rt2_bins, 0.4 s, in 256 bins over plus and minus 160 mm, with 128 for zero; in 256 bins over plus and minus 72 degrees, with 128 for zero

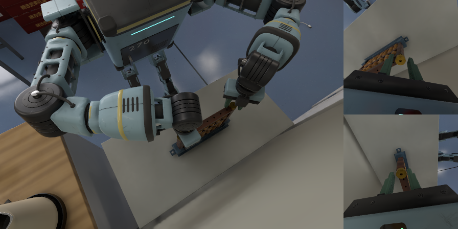R 521 -101 1014, -1 0 -100, -100 3 1, 34. L 518 121 1014, 0 0 -100, 69 72 0, 38. Base. Camera 649 -208 1595, -34 19 -92, 51 86 -1

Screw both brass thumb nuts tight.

0 128 128 131 128 128 128 149 128 128 131 128 128 128 147 128 128 128
